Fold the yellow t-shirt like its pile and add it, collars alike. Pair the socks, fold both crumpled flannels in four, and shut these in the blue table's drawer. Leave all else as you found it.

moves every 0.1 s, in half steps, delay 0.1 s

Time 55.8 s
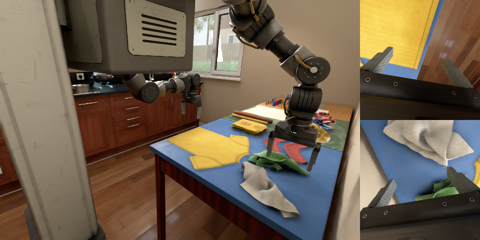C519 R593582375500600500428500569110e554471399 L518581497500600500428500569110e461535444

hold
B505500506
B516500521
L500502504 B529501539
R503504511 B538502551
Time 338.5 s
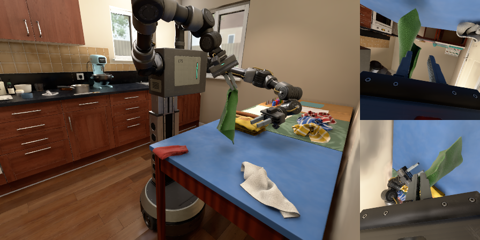C519 R560529434553585492416553513004e473457408 L591572444409530473529500404034e630525523

R500500500
hold
hold
hold
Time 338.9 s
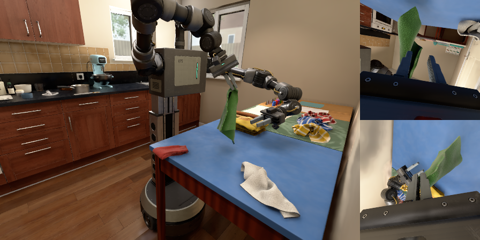C519 R560529434553585492416553513004e472456409 L591572444408529472529499404034e630526523

hold
L490500494502502501496
L479500485501504503500
L463500475500506504500
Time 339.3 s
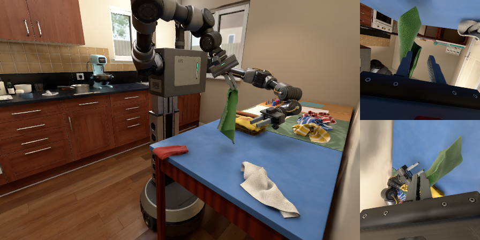C519 R560529434553585492416553513004e472456409 L590572443408529474528500404030e629526521

L453500469
L446502470500506504500
L447502472500506504500
L445502476500506504500
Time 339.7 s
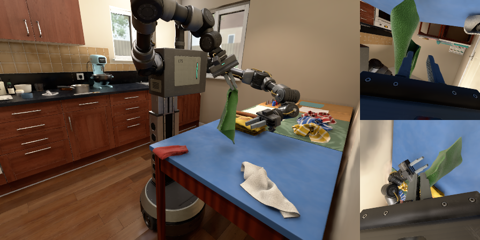C519 R560529434553585492416553513004e472456409 L580573437406526477524501403030e623527514

L445500476498506503500
L445502479
L443502482
L447502487
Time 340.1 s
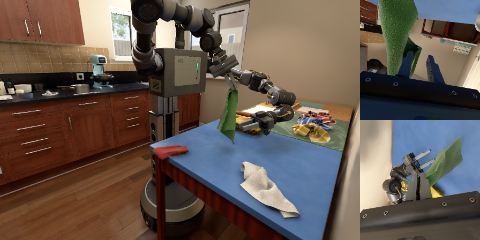C519 R560529434553585492416553513004e472456409 L569573433405524480521500402030e618530510

L454502491
L465502495
L475502499
L487500499
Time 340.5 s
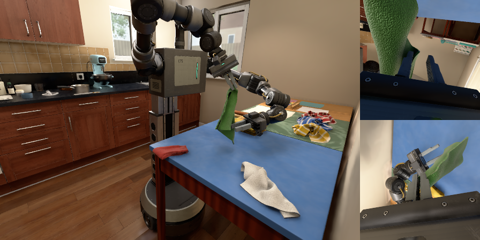C519 R560529434553585492416553513004e472456409 L562574431405524480521500402030e617533509

hold
hold
hold
hold
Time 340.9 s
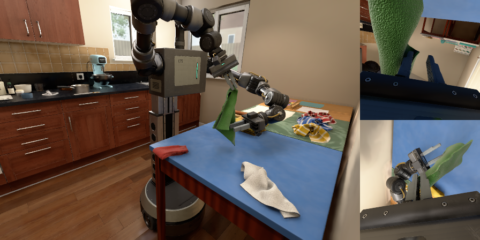C519 R560529434553585492416553513004e472456409 L561574431405524480521500402030e617533510

hold
hold
hold
hold
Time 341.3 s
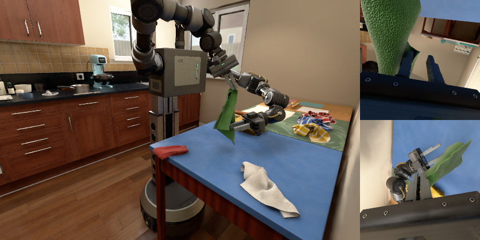C519 R560529434553585492416553513004e472456409 L561574431405524480521500402030e617533510

hold
hold
hold
hold
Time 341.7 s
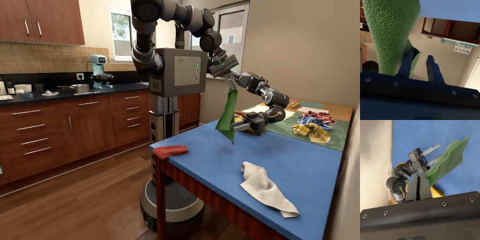C519 R560529434553585492416553513004e472456409 L561574431405524480521500402030e617533510

hold
hold
hold
hold
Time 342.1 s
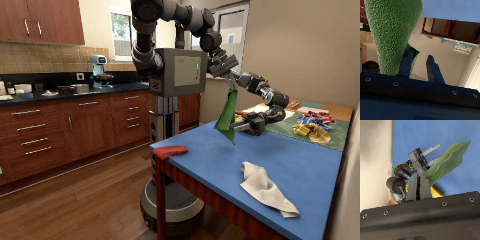C519 R560529434553585492416553513004e472456409 L561574431405524480521500402030e617533510

hold
hold
hold
hold
hold
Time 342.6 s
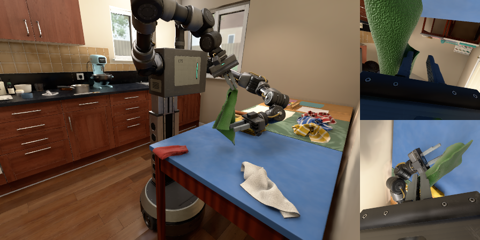C519 R560529434553585492416553513004e472456409 L561574431405524480521500402030e617533510

hold
hold
hold
hold
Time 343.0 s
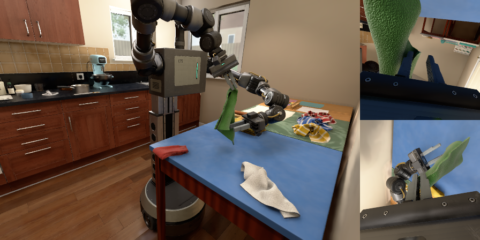C519 R560529434553585492416553513004e472456409 L561574431405524480521500402030e617533510

hold
hold
hold
hold
hold
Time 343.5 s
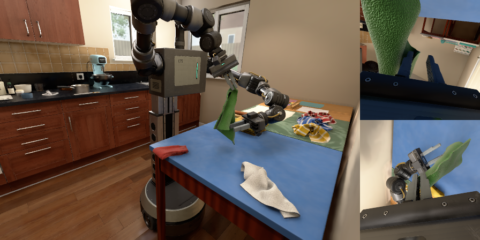C519 R560529434553585492416553513004e472456409 L561574431405524480521500402030e617533510

hold
hold
hold
hold
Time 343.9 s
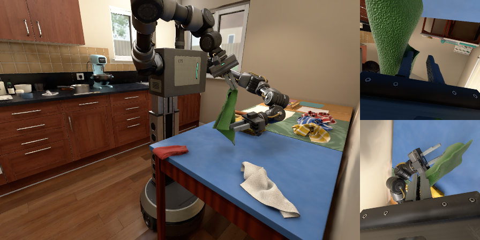C519 R560529434553585492416553513004e472456409 L561574431405524480521500402030e617533510

hold
hold
hold
hold
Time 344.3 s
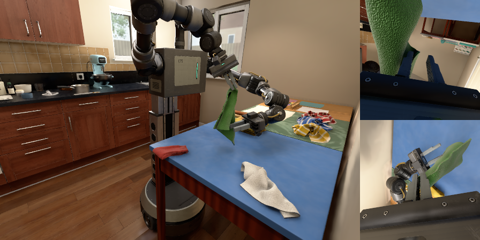C519 R560529434553585492416553513004e472456409 L561574431405524480521500402030e617533510

hold
hold
hold
R499500502500496500500
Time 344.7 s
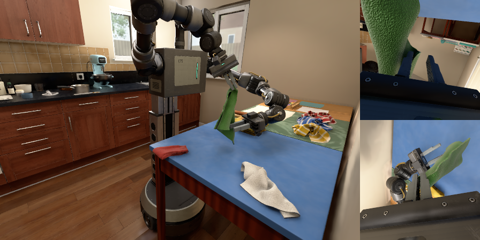C519 R560529434553585492416553513004e472456409 L561574431405524480521500402030e617533510

R499498502500492500500 L500500500500502500500
R500498500500488500500 L501500503
R500500500500484500500 L501500503500504500500
R500500500500482500500
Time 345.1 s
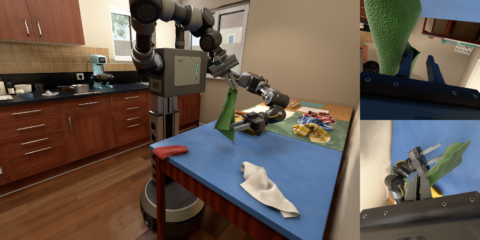C519 R560529434553585496416553507004e471457407 L561574432405524481520500402030e617533509

R500500500500482500500 L499498502500504500500
R500498500500482500500 L499500502500504500500
R500500500500482500500 L501498503500504500500
R500500500500482500500 L501500503500504500500
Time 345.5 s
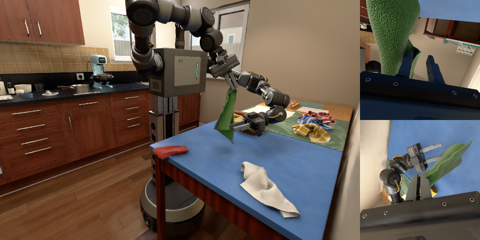C519 R560528434553585502415553497004e468460406 L561573432404524484517500401030e615531507

R499500502500482500500
R499498502500482500500 L501498503500504500500
R499500502500482500500 L501498503
R500500500500484500500 L499498502500504500500
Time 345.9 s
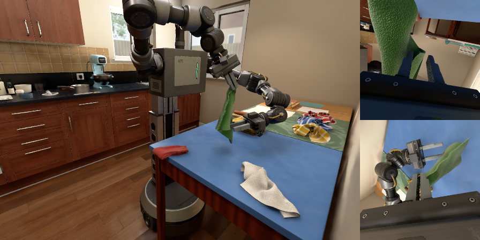C519 R560529434552585509416553487004e467462404 L561573432404524486515500401030e615530506

R500500500500486500500 L499500502
R500500500500490500500 L499500502500502500500
R499500502500492500500
hold
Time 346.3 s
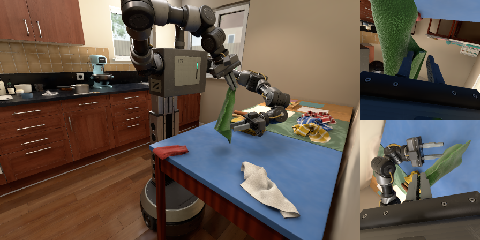C519 R560529434552585513417553481004e466463403 L561573432404524487513500401030e614529505

hold
hold
hold
hold
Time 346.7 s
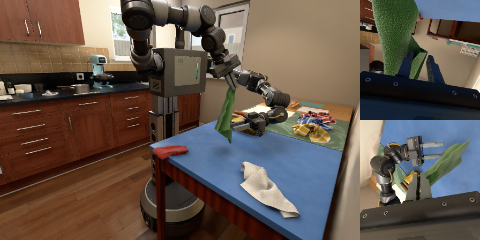C519 R560529434552585513418553481004e466463403 L561573432404524487513500401030e614529505

hold
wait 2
L503500502500498500514
L505500503500494500500
L510502506500490500500
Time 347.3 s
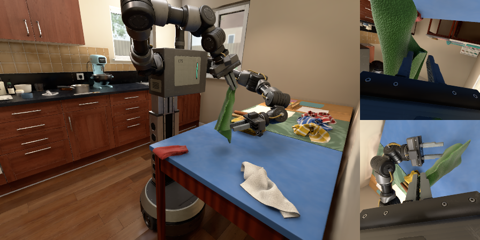C519 R560529434552585513418553481004e466463403 L562573433404524486514500401037e615530507

L512500507498486499500
L515500509498484499500
L514500508500484500500
L512500507500484500500
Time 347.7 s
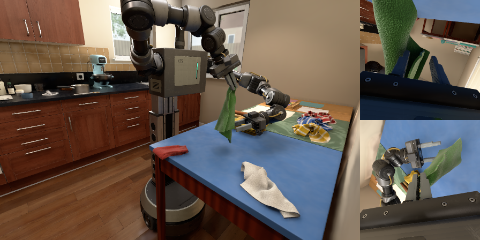C519 R560529434552585513418553481004e466463403 L564574434406524477523500403044e621536515

L511500505500486500500
L509500505500490500500
L507500504500494500500
L503500502500496500500
